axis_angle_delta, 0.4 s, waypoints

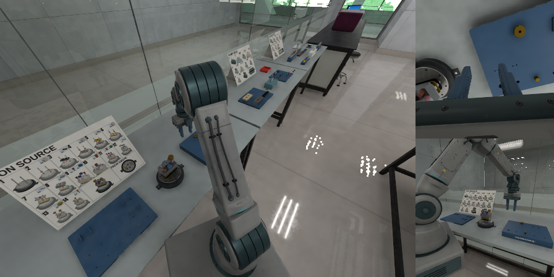R 591 8 149, 0 0 -100, 30 -95 0, 42. Base. Camera -1 120 699, 65 -26 -71, -37 -93 0

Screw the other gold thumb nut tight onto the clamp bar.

position: 4.8 -5.0 -2.1; rotation: -0.01 -0.02 1.00 26.2
base: 0.0 0.0 0.0
